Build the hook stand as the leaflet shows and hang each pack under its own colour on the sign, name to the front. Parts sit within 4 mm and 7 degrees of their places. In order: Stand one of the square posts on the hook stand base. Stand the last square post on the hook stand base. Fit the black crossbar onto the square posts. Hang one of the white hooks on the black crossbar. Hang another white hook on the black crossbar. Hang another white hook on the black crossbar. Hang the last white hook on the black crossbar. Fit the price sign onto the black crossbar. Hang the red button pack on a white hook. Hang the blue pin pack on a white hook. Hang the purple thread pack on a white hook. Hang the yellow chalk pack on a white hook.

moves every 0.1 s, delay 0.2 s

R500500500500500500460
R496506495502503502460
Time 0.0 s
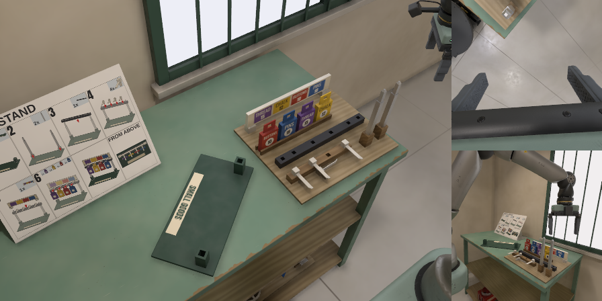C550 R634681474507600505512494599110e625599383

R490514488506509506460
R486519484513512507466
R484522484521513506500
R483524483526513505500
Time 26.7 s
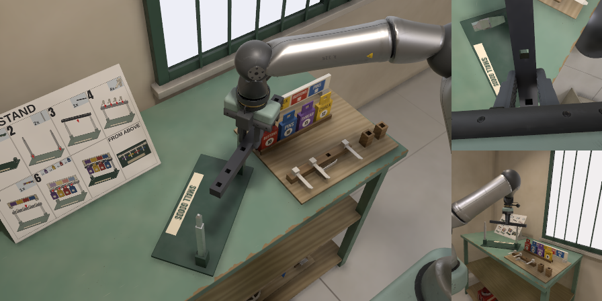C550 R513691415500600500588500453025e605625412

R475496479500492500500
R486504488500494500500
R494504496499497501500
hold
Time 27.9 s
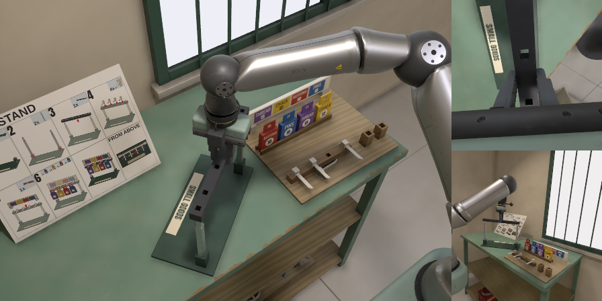C550 R499691404500600500594500467025e589627410

R500511499
R500514500
R500515501
R501514500
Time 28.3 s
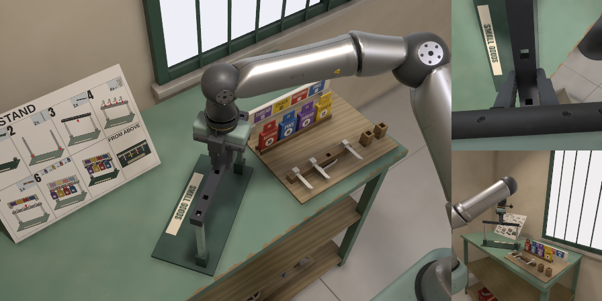C550 R499696404500600500594500467025e589629411

R500510500
R500507500
hold
hold
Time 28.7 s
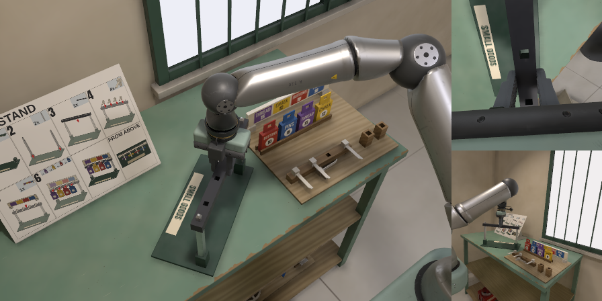C550 R499702404500600500594500467025e588631412

hold
R500500500
hold
hold
hold
R500500500500500500519
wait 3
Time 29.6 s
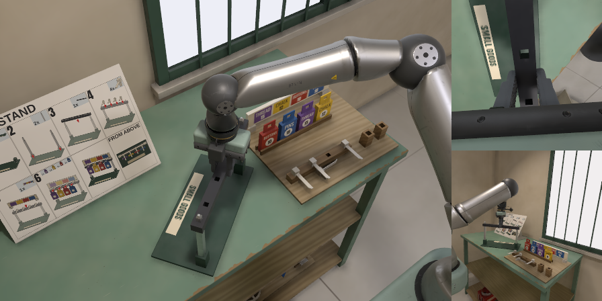C550 R499702404500600500594500467037e588631412

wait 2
R500487500
R502475501500499500500
R512473504502496500500
R523479510504492500500
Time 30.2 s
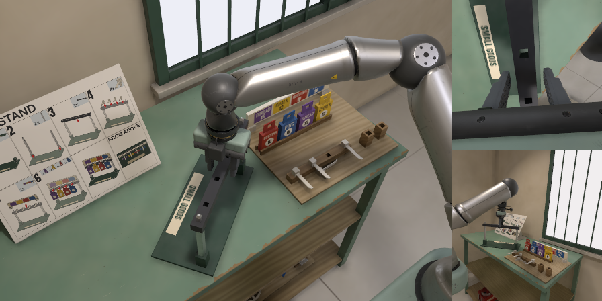C550 R499700404500600500594500467044e589630412

R535489514506488501500
R543501518507485501488
R547509519507483501500
R546513519508483501500
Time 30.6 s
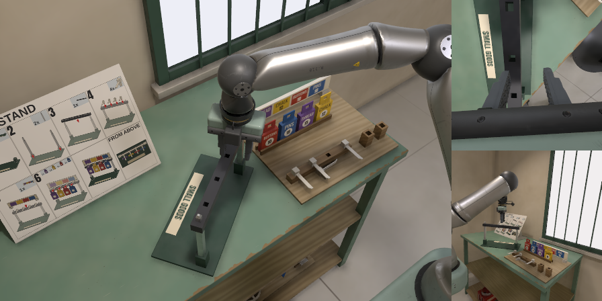C550 R508691408499600506598503479044e599624411

R545516519508483500500e548501503
R543518518507483500500
R539522517507484501500
R535524515508484501500
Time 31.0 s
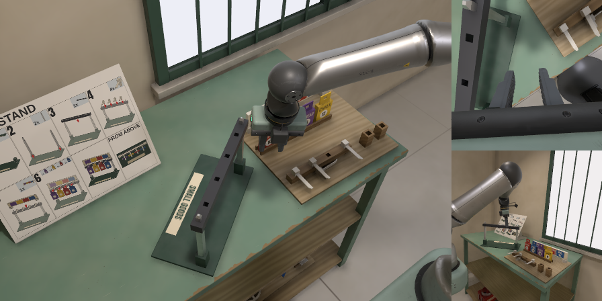C550 R529696417494598517600505506032e621622412

R530528513508484500500
R525532511508484500500
R519535509507484501500e522517506
R513536506507485501500e515519509
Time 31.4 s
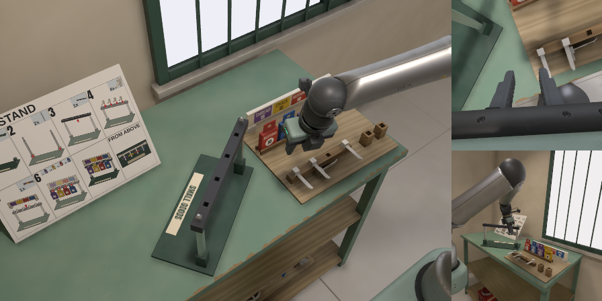C550 R545707424487596526595504531032e639625412

R506530503505488501500
R502521501503492500500
R501511501502497500500
R500503500
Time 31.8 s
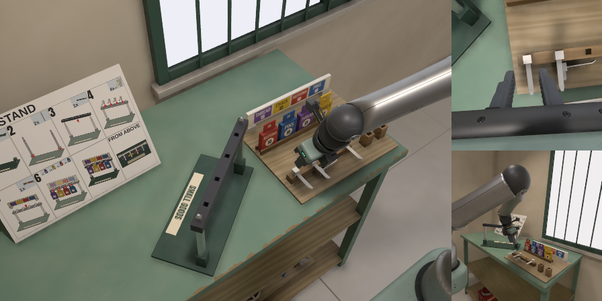C550 R551722427480593532585501552032e646632415

R500500500500500500500
R500500500
R500502501
R498511504
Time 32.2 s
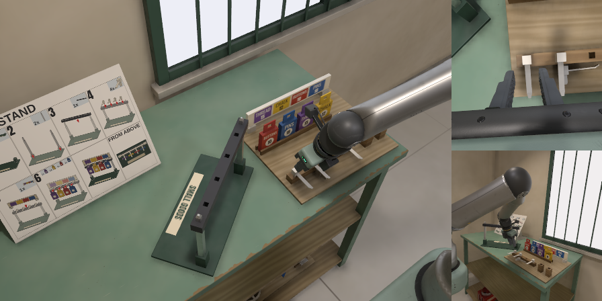C550 R551725427478592533584500555032e646633415

R495520507e491515511
R493524509e490519514
R494524509e490518513
R496519507e492513509
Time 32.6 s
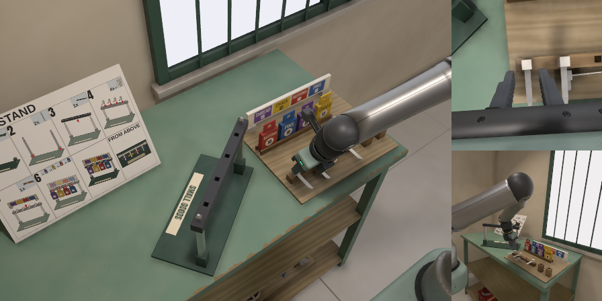C550 R550730428479592533584500555032e644637418

R497513504e495509506
R499506501e497504502
R500502501e499501500
R500500500e500501500
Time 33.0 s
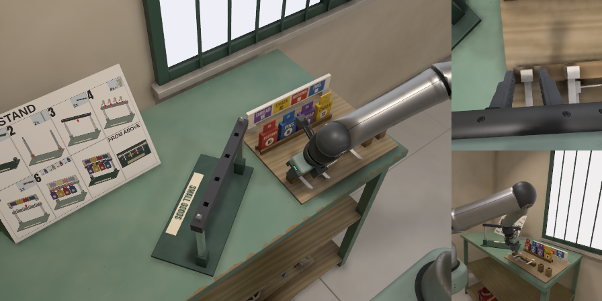C550 R548739431479592533584500555032e640643422

hold
hold
R500500500500500500468
hold
hold
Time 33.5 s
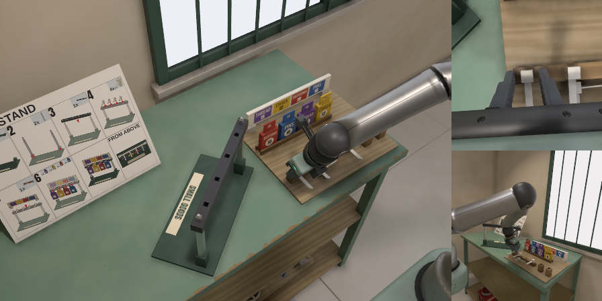C550 R548739432479592533584500555032e640643423

hold
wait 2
R500488500
R499477498500501500500
R492470493500508500500e492481492
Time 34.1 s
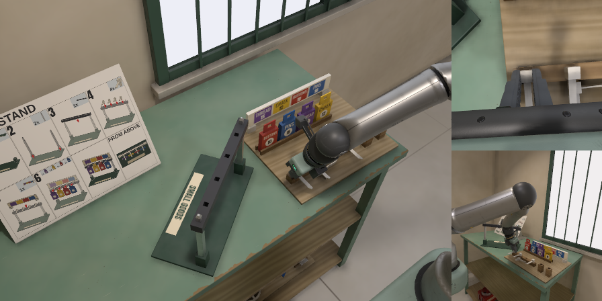C550 R548739432479592533584500555015e640643423

R484467488500516500500e478480494
R479467483500522500500e465478493
R476468480500525500500e458478492
R474470479500526499500e455480491
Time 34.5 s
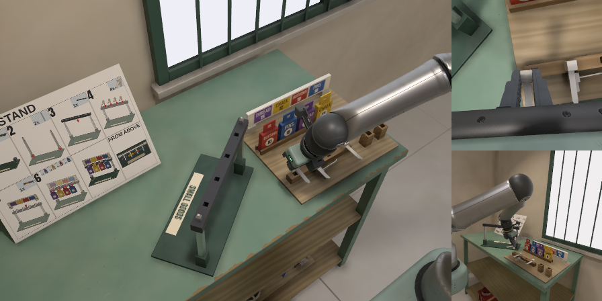C550 R544726429483592535590500543015e636635419

R475471478500526499500
R475472478500526500500
R475472478500526500500
R475473478500527500500
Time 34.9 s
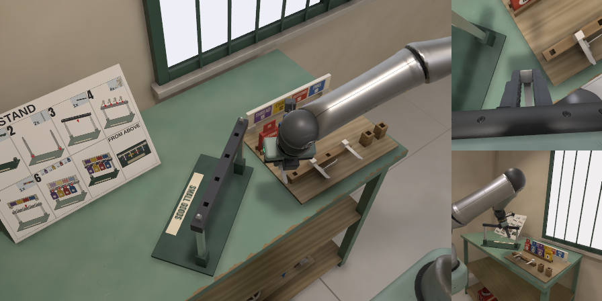C550 R533713419498592539600500505015e617626415

R475473478500527500500e460494486
R474473478500526500500e462497486
R475474478500526500500e463498484
R475474477500526500500
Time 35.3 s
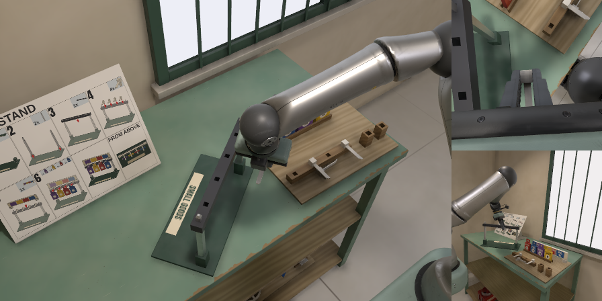C550 R522700409514592536593500464015e599621408

R476476477500526500500
R477479478500526500500
R477481479500526500500
R478484480500526499500
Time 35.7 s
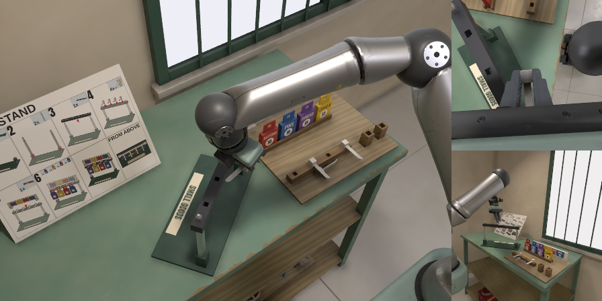C550 R511689399527592527571500430015e583620400

R478486481500526499500
R480490481501526500500
R482495482501526500500
R483499484500526500500
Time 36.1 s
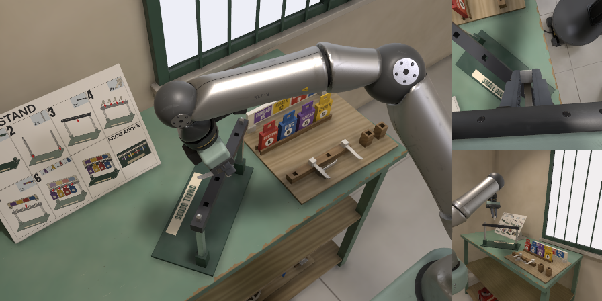C550 R502681391536592516542499409015e569623393

R484505486500526500500
R488512488500525500500
R491517491500524501500
R495518494500519501500
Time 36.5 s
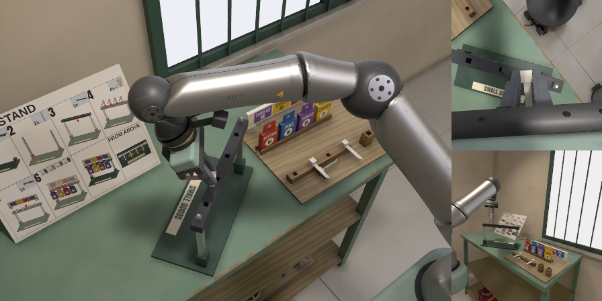C550 R493680382540592499497500400015e560627389

R498514497500512500500
R499508499
R499503500500501500500
R500500500
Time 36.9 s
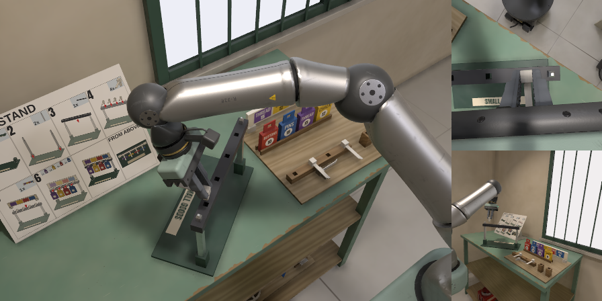C550 R491687379537592488468500405015e559630390

hold
R500500500
R500505500
R500509500
R500509501e499506505
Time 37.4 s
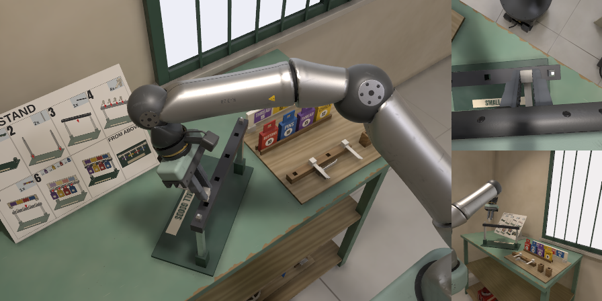C550 R490688379537592487467500405015e559630390

R500508500
R500507500
R500507500
R500509501
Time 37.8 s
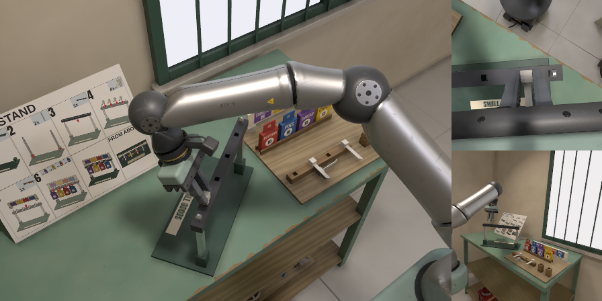C550 R490692379537592487468500405015e559632392

R500510501
R500508500
R500506500
R500503500
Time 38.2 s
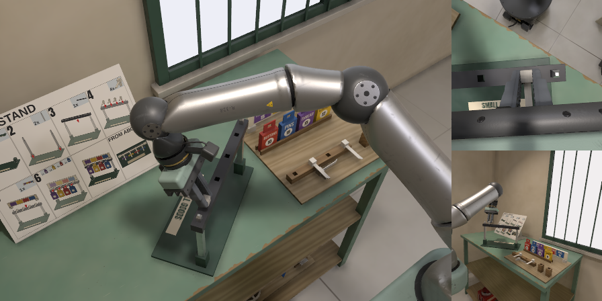C550 R490696380537592487467500405015e558633393

hold
hold
R500500500
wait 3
R500500500500500500513
hold
hold
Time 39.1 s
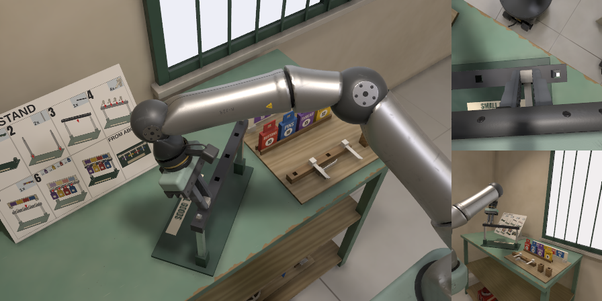C550 R490697380537592487467500405015e558634393

hold
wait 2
R495489501
R492478504500499500500
R498478508500493500500
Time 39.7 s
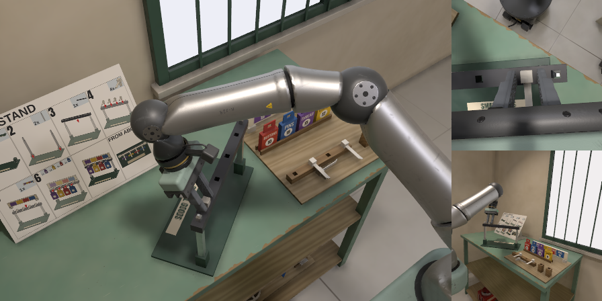C550 R490697380537592487467500405028e558633393

R508484514500486500500
R520493522500478500500
R530502526500472500504
R536508528500469500500
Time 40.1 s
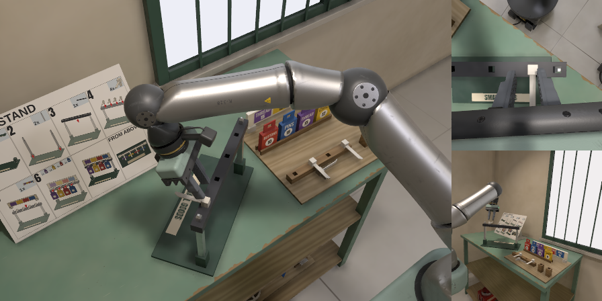C550 R490688383538592491478500402028e558632391

R538511528500467500500
R539514528500467500500
R539516527500468500500e541488517
R538517527500468500500e543491516
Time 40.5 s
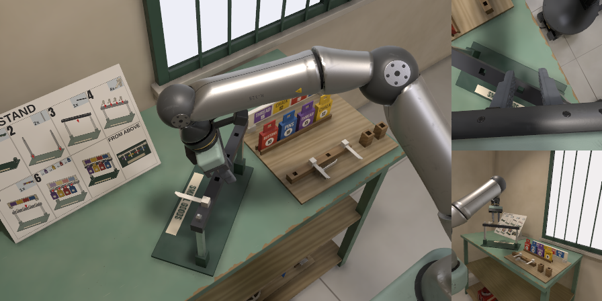C550 R505691396538592510525500403032e572625398

R538517527500468500500e545491513
R538517526500468499500e548492511
R538518526500467499500e550495511
R538518526499468500500
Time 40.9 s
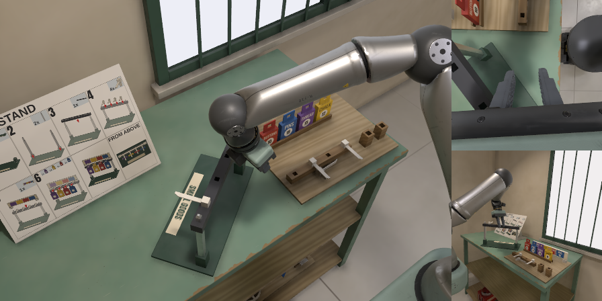C550 R522699408528592527569500427032e592620404

R538518526499468500500
R537519525500468500500
R537519524500468500500e561511506
R536519523500468500500e563517505
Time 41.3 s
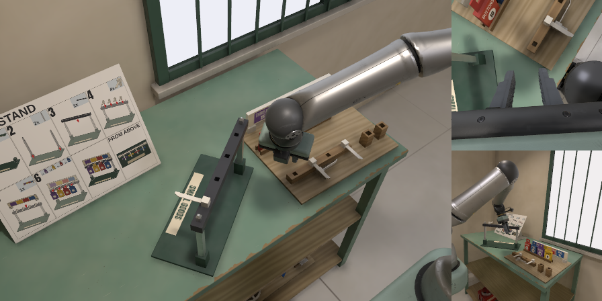C550 R539707420512592537595500470032e616618408

R534520522500467500500e562521502
R530522519500468500500e557524500
R527523516500471500500e549525499
R518520511500477500500e534521499
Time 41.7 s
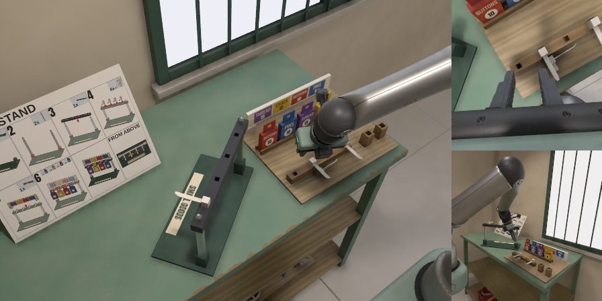C550 R555716430492592539598500520032e643625410

R509516505500485500500e518516501
R503509502500493500500
hold
hold
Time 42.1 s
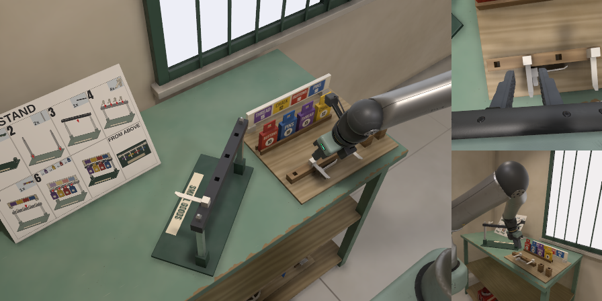C550 R564724435479592533585500553032e659635410

hold
R497511504499500499500
R494522507
R493526509e490517516
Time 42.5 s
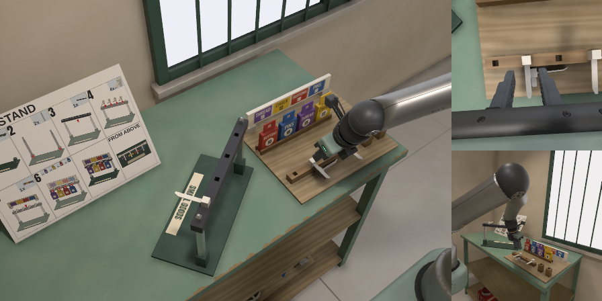C550 R564725435478592533584500555032e660635410

R495524508500501500500e492519515
R496519507
R497512504
R498506502
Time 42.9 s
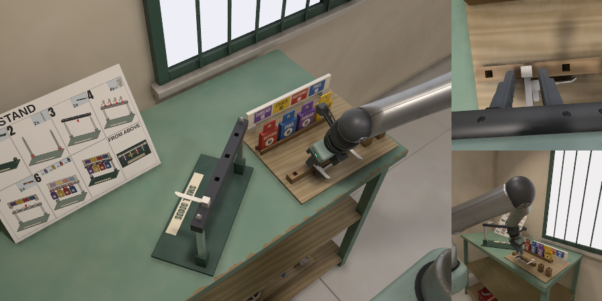C550 R561737439479593532584500554032e655642417

hold
hold
R501499500500500500468
hold
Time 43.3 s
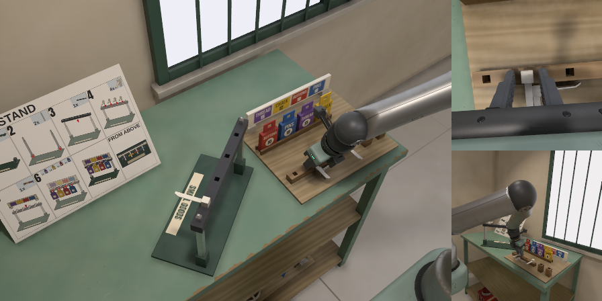C550 R560739440479592532584500554032e653644419

R500500500
hold
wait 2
R500489499
R498477498500501500500e501486492
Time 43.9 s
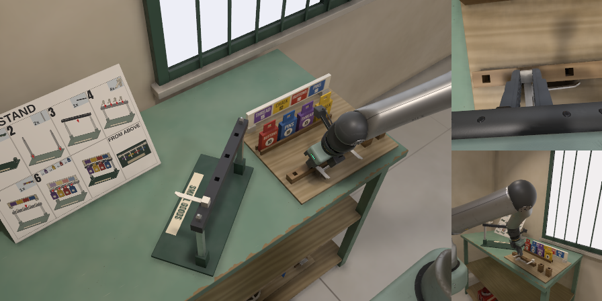C550 R561739440479592532584500554015e654644419

R492471495500508500500e491482494
R484470491500516500500e477479497
R478471487500522499500e465477499
R475473485500525500500e458478499
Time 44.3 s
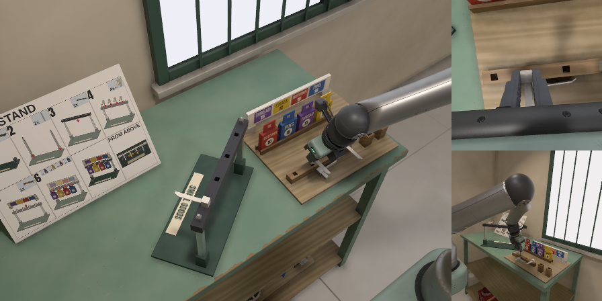C550 R559731439481592533587500549015e652639416

R473475484500526500500e455481499
R473477483500526499500e453483498
R473478483500526499500e454485495
R474478483501526500500e456488494
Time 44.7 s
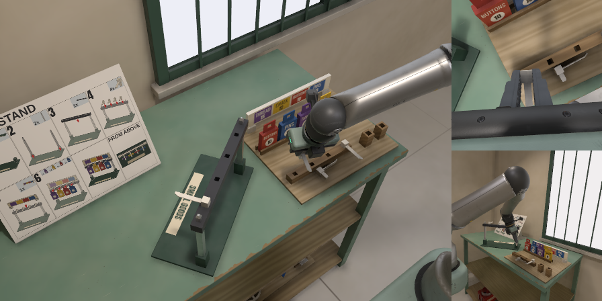C550 R548718432495592538599500514015e635629416

R474478483501527500500
R474478483500526500500
R473478482500526500500
R474478482500526500500
